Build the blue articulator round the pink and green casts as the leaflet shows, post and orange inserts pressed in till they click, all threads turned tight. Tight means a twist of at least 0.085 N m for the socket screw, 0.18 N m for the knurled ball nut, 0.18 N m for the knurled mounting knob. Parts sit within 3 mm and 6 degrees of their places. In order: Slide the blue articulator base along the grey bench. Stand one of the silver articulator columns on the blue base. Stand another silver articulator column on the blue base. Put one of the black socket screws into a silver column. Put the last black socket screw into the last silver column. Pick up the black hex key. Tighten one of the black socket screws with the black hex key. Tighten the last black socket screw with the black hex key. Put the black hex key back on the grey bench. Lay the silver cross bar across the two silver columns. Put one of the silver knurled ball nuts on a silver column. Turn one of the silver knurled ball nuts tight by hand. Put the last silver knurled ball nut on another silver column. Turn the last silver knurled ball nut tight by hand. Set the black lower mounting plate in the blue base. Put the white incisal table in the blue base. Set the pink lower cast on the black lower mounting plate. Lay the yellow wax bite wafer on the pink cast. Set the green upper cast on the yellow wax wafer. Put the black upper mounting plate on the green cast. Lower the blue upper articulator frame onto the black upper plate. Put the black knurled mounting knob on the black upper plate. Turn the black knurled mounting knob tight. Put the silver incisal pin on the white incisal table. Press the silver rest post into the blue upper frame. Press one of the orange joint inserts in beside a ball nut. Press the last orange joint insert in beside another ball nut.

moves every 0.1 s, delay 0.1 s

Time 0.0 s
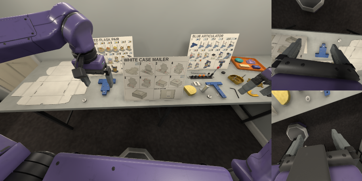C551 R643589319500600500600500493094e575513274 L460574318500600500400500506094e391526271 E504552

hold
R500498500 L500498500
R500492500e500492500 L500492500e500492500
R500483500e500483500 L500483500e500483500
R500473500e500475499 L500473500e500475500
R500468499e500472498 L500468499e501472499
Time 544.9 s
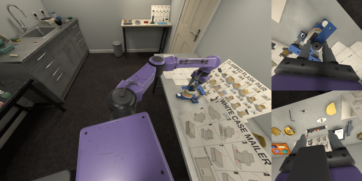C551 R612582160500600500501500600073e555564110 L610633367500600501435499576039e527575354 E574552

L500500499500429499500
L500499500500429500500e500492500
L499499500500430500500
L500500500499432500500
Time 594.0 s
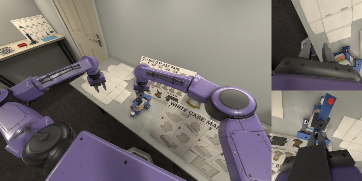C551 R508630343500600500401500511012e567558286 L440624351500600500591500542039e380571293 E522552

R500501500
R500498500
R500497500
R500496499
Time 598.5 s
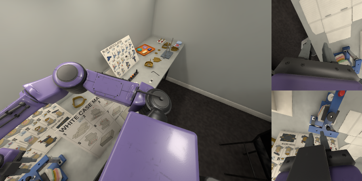C551 R390622253499600500483500401023e449552311 L384624168501600500455500589039e445571110 E430552

R514503569500513499500
R517504568500514499500
R519505568500515500500
R521506567500516499500e533498547
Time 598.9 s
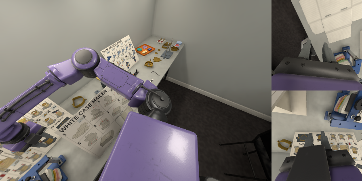C551 R394623276499600500468500405027e458550329 L384624168501600500455500589039e445571110 E430552

R523506567500517499500
R524506566500517499500
R525506566501518499500
R526507565501519499500e541503535
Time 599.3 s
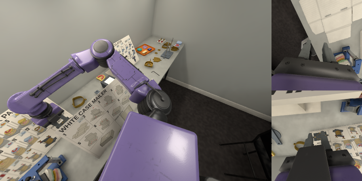C551 R402625298500600499450499413027e470550343 L384624167500600500455500589039e445571110 E430552

R527507565501519499500
R528507564500520500500
R529507565500520500500
R530507564500520500500e545510524
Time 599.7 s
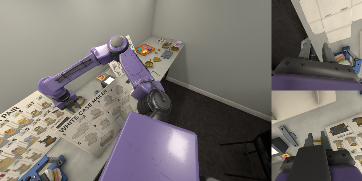C551 R411627320499600499432499427027e485551354 L384624168501600500455500589039e445571110 E430552

R531508563501520499500e545512521
R532508563501520499500e545514518
R533508562501521499500e545515515
R533507562500521499500
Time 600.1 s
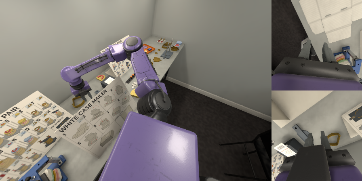C551 R421630341500600500417500445027e501556361 L384624168501600500455500589039e445571110 E430552

R535508561500521499500
R535508562501520500500
R537508561501520500500
R537508560501520500500
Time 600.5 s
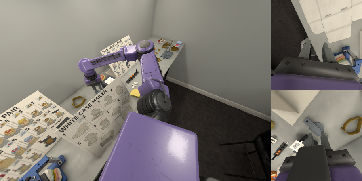C551 R431632359500600500407499463027e512560363 L384624168500600500455500589039e445571110 E430552

R538509559500519499500
R539509558500519499500
R540509558500518499500
R541509557501518499500
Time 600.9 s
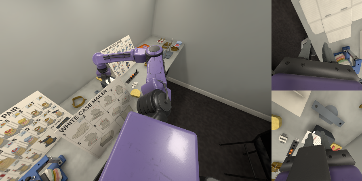C551 R446635381500600499401500488027e527568364 L384624168501600500455500589039e445571110 E430552

R542509556501517499500
R543509554501517500500
R544509553501516500500
R546510552501515500500
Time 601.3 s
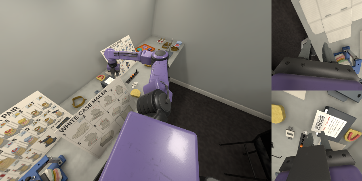C551 R458638397500600500400500505027e533572363 L384624168500600500455500589039e445571110 E430552

R548511551500514499500
R549512548500513499500
R550514544500511499500
R548516537501510500500
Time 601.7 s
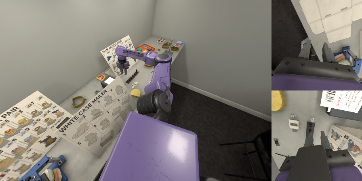C551 R476642416500600499403500523027e538576361 L384624168500600500455500589039e445571110 E430552

R539517527501508500500
R527516516
R514511507
R506506503501501500500
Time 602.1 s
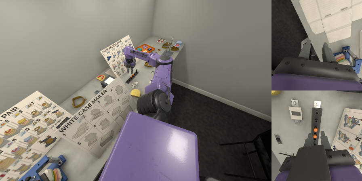C551 R487648423500600499405500530027e540578360 L384624167500600500455500589039e444571110 E430552

hold
hold
hold
R500509499
R500518499
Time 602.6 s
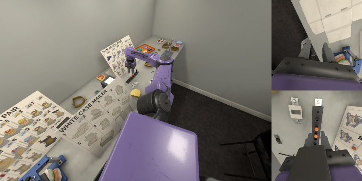C551 R487648424500600500405500531027e540579360 L384624168500600500455500589039e445571110 E430552

R500527499500499499500
R500529500
R500526500
R500520500
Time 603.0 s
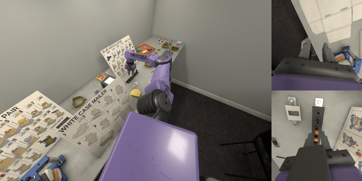C551 R487657423501600500405501530027e537577361 L384624168500600500455500589039e445571110 E430552

R500511500
hold
hold
hold
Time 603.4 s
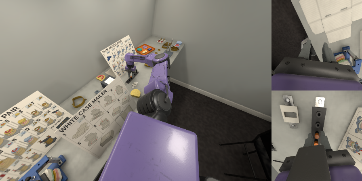C551 R487661423501600500405501530027e536576362 L384624168500600500455500589039e445571110 E430552

R500500500500500500473
hold
R500500500
hold
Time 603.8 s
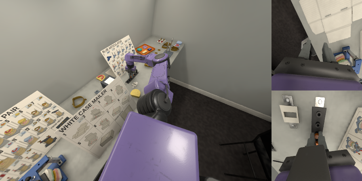C551 R487661423501600500405501530014e536576362 L384624168500600500455500589039e445571110 E430552

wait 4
E506500
E524500
E551500
E583500
E614500
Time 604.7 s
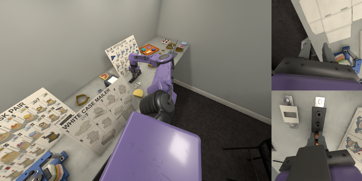C551 R508661423501600500408501540014e550576357 L378624181500600500465500594039e432571116 E436552

E640500
E659500
E669500
E671500
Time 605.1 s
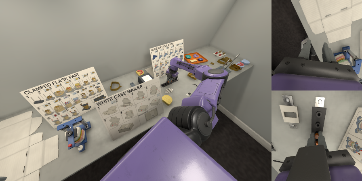C551 R608661390501600500444501583014e608576312 L369624253500600500520500598039e381571170 E468552

E664500
E649500
E626500
E596500
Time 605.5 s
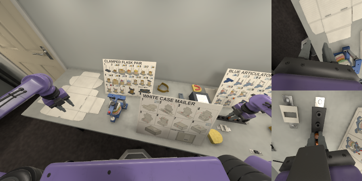C551 R683661289500600499507501600014e634576228 L410624330500600500576500565039e368571257 E506552

E562500
hold
hold
hold
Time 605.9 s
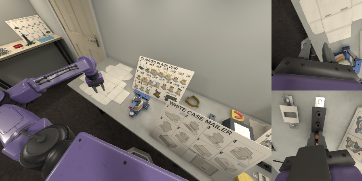C551 R691661238500600499533501594014e628576192 L439624351500600500591500542039e379571292 E522552

hold
hold
hold
R500489500
R500478501500499500500
